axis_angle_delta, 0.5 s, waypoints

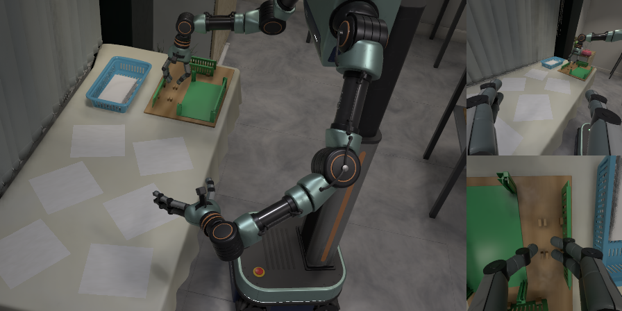R 500 -383 833, 15 11 -98, 95 -30 11, 19, tips 0 -19 145, 12 18 147, -12 18 146. L 490 381 1027, 39 -89 -23, -92 -40 1, 126, tips 0 75 145, 12 -74 147, -12 -74 147. Base. Camera 559 1332 2064, -14 -72 -68, -99 9 11

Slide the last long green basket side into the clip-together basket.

right position: 4.8 -1.4 -0.7; rotation: -0.30 -0.95 -0.03 0.9; gripper: 2.0; thumb: 0.0 0.0 0.0; index: 0.0 0.0 0.0; middle: 0.0 0.0 0.0
left position: 0.0 0.0 0.0; rotation: 0.00 -0.90 -0.44 0.1
base: 0.0 0.0 0.0
